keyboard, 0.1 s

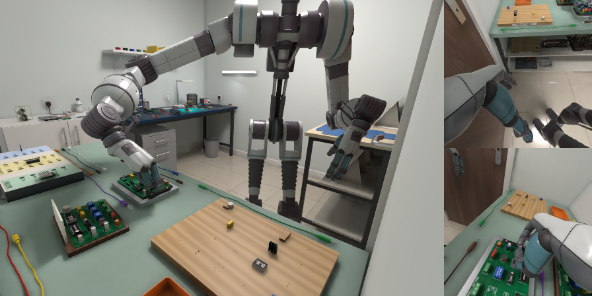R -215 339 631, 20 96 18, 73 -2 -68, 0, tips 25 44 133, 27 72 135, 9 56 78. L 448 326 838, -22 88 42, 33 -34 88, 119, tips 21 14 152, 30 -130 154, 6 -130 154. Base. Camera 376, 1 31 95, 100 -2 0

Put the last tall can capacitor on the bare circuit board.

R> a1 w1
